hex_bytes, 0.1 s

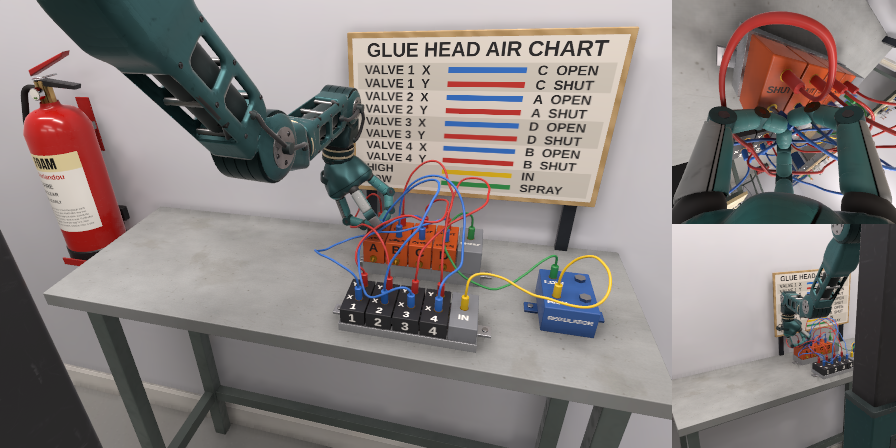R 63 437 768, 52 81 -26, 73 -58 -35, 5, tips 0 -5 131, 12 7 137, -12 7 137. Base. Camera 534, -3 48 87, 100 5 0

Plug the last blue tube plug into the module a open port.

8057F27F2800800800FFF800800800800800800800800800800800800
